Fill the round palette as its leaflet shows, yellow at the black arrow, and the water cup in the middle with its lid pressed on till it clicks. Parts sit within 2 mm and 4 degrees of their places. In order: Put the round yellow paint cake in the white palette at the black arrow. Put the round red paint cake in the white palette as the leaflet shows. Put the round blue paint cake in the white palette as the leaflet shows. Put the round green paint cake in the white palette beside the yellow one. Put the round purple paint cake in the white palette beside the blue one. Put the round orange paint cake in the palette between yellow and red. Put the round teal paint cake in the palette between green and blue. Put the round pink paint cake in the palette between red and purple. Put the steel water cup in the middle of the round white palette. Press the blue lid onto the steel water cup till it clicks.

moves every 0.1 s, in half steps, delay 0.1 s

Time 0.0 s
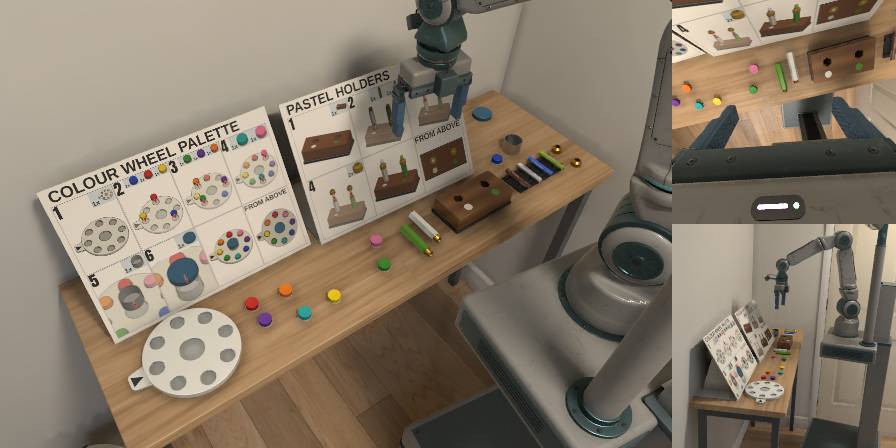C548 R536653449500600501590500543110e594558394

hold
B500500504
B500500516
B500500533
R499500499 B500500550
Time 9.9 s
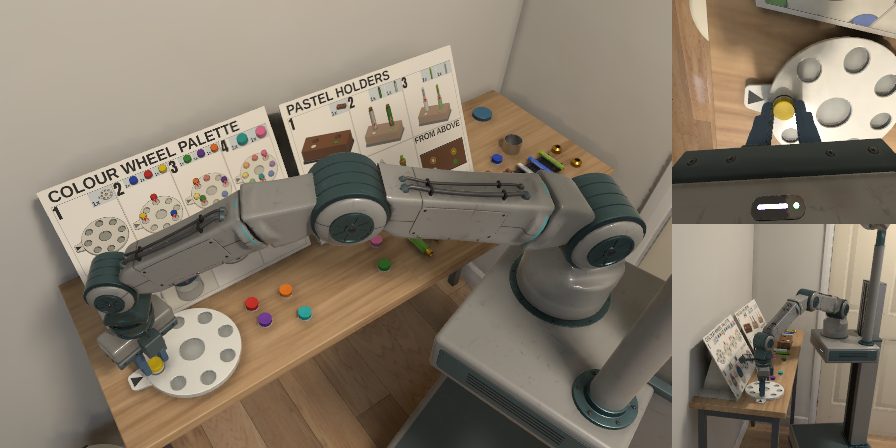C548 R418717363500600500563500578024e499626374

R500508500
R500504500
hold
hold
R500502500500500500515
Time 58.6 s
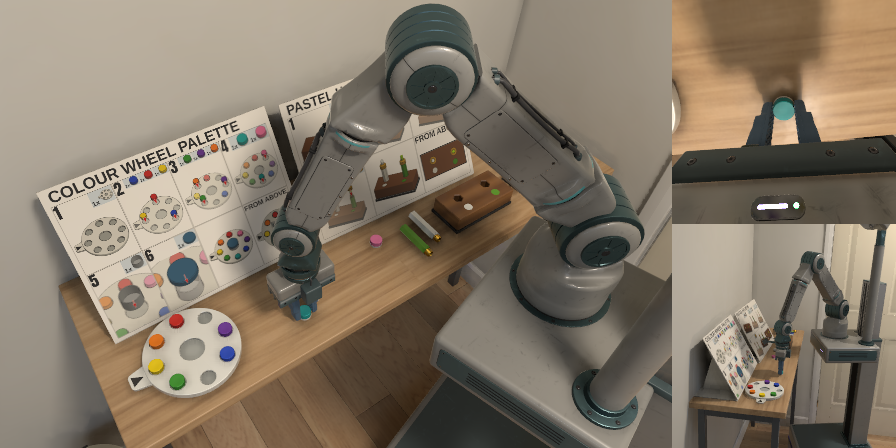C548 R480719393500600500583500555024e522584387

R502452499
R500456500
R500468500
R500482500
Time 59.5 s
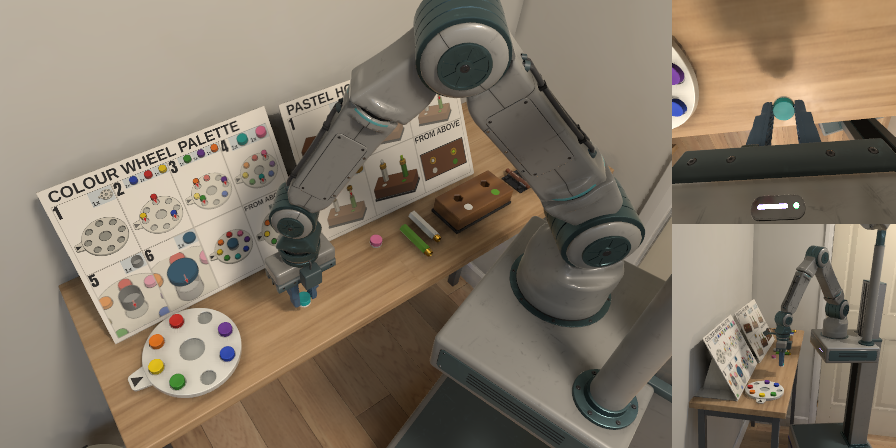C548 R480709392500600500583499555024e530577386

R448474455
R431492441
R421502432
R420502430
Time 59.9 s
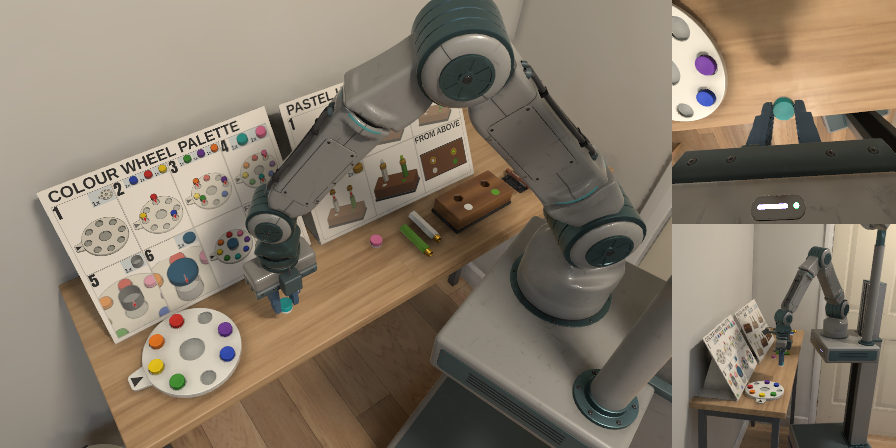C548 R468705383501600501583499555024e526582379

R422500431
R421502432
R423508433
R430516439498500501500
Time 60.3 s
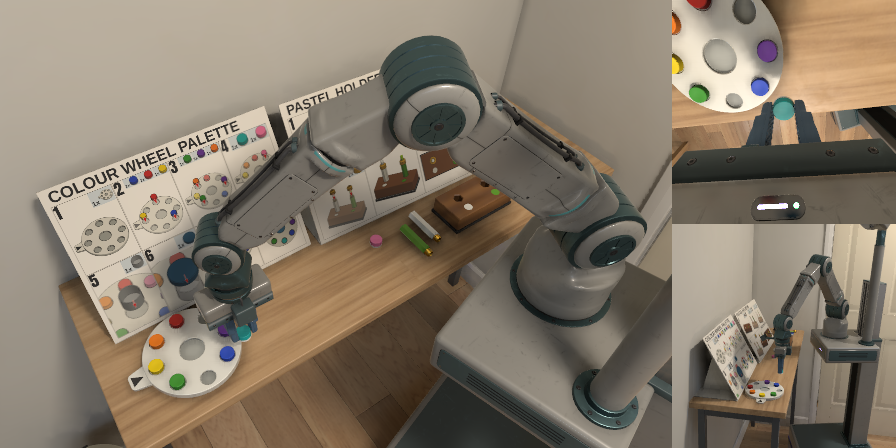C548 R454705370501600501583499555024e520589374

R447524453
R463530470
R480528485
R492524492
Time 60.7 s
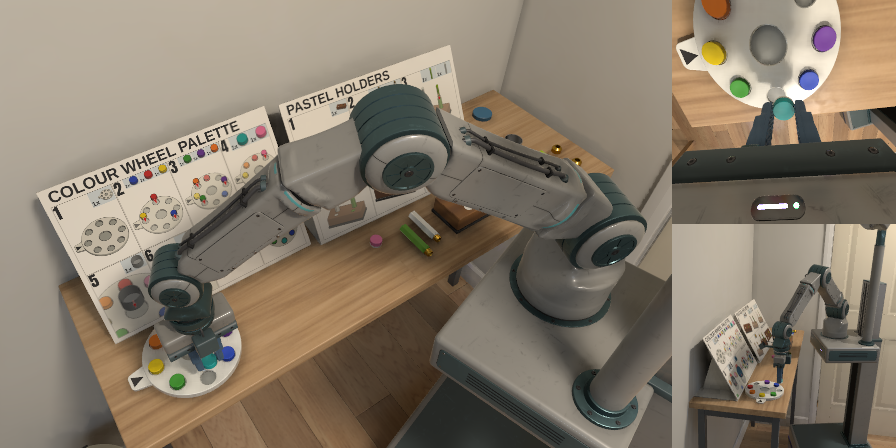C548 R441710360501600500583499555024e512601368

R497516497
R500512500
hold
hold
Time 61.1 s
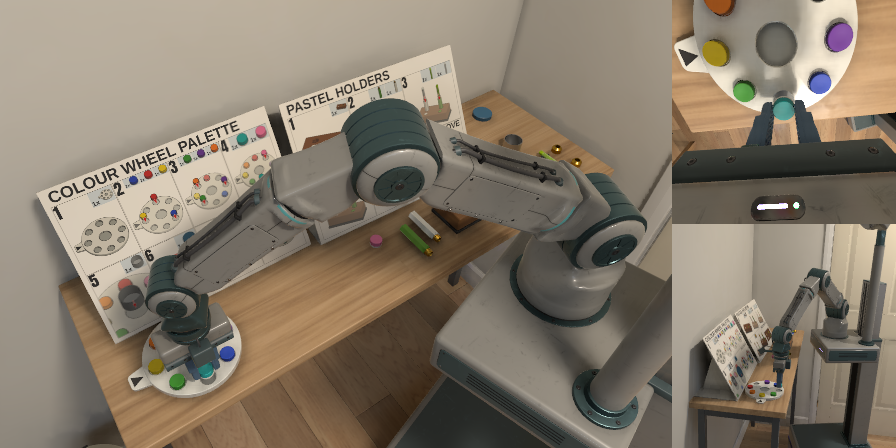C548 R441714359500600500583500555024e511602368

hold
hold
R500508500
R499518498
R499522498
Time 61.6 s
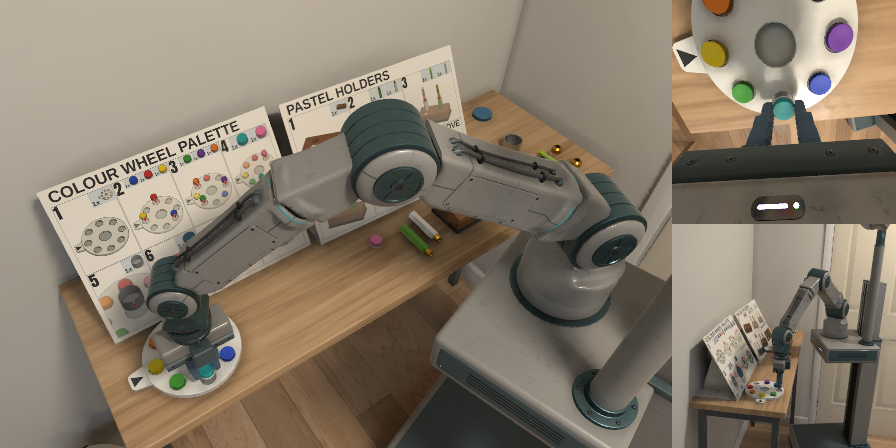C548 R441715359500600500583500555024e510603368

R499518498
R500514500
R501510502
hold
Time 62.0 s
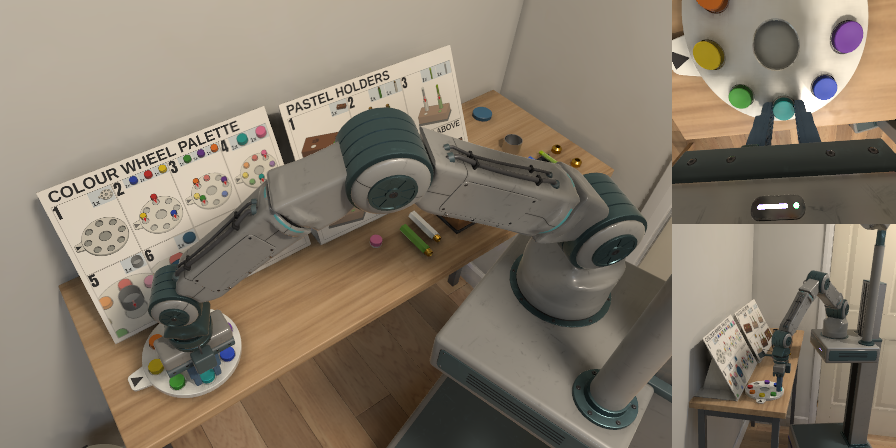C548 R441718359500600500583500555024e509605368

hold
R500500500500500500514
R500500500500500500512
hold
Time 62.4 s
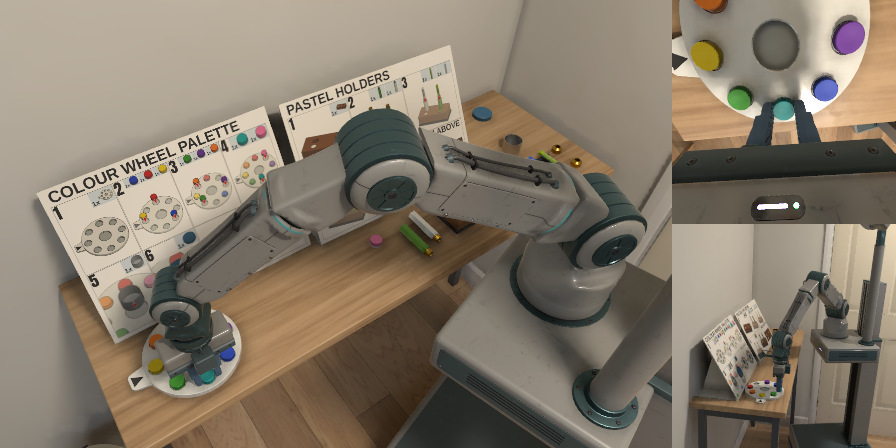C548 R441719359500600500583500555038e509605368

hold
R500496500
R501478502
R504456505500500500505
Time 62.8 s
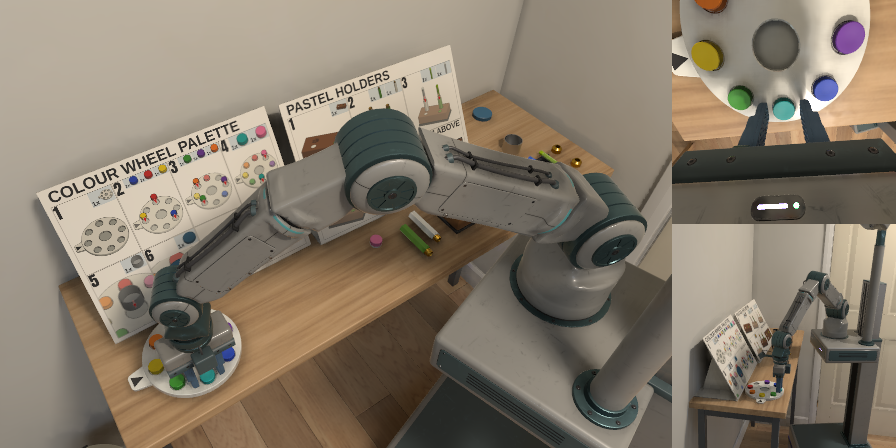C548 R441717359500600500583500555036e510604368

R520436522
R540428542500500500503
R560444563
R573468578500500500505
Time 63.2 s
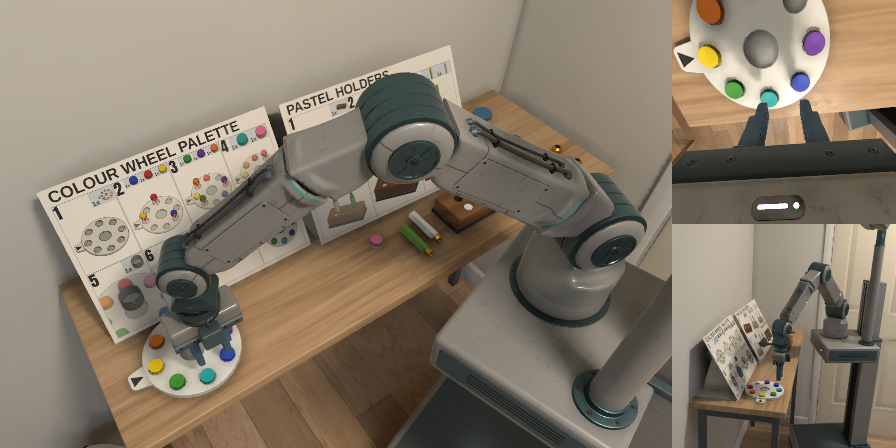C548 R448704367500600500583500555039e517592372

R578488584
R578496586
R580500585
R578500584502500499503
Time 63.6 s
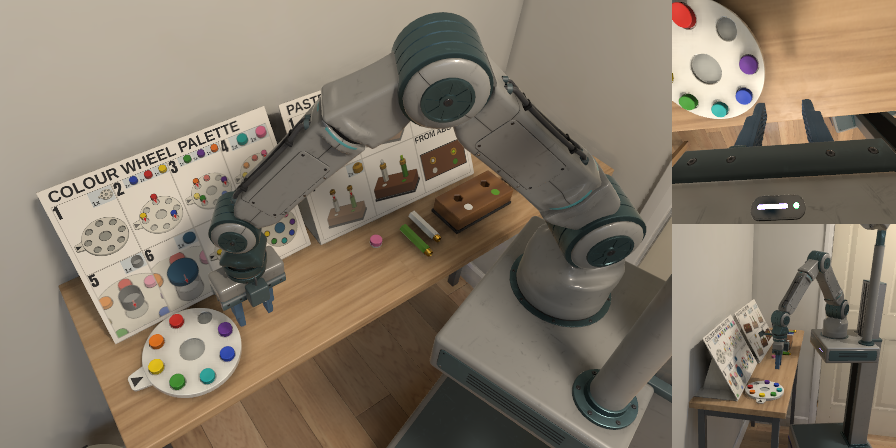C548 R465703384499600500583501556041e526581382

R578498584
R579498583
R580500585499500498500
R578500586
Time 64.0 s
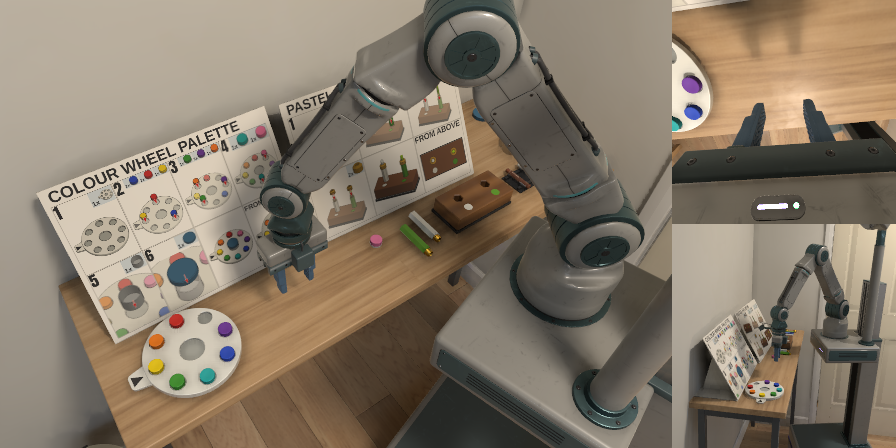C548 R481703401500600500583500556044e534574391

R578500584
R578498584
R578500584
R578502584
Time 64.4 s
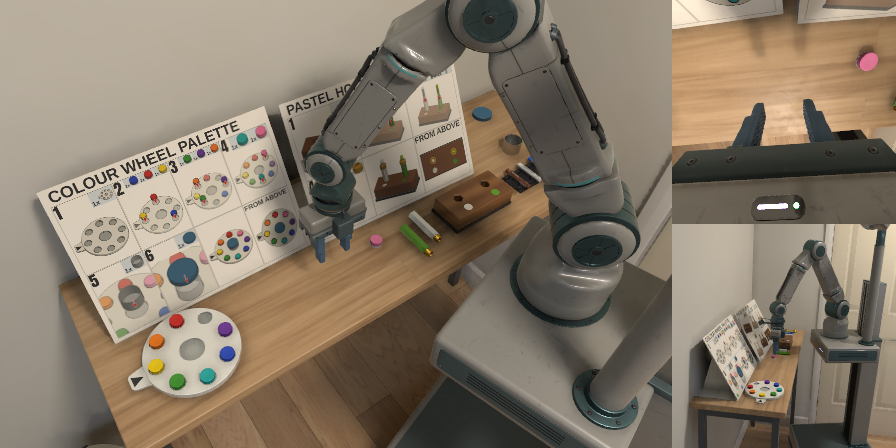C548 R495703417500600500583500556044e539571398

R578506584
R576514580
R561528565
R543536545
